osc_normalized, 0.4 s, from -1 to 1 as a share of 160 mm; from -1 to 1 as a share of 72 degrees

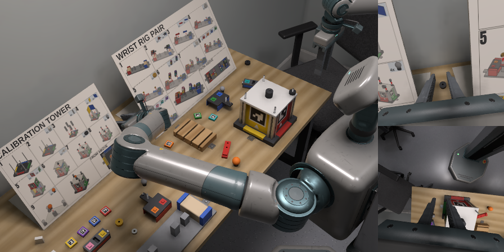R 382 -340 257, 0 0 -100, -11 99 0, 34. L 848 236 64, 83 11 -54, 13 -99 0, 36. Base. Camera -248 848 1275, 53 -46 -71, -68 -73 -3

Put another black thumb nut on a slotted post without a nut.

[-0.002, -0.002, -0.002, 0.000, 0.000, 0.000, 0.47, 0.004, 0.002, -0.081, 0.000, 0.000, 0.000, 0.44, 0.000, 0.000, 0.000]
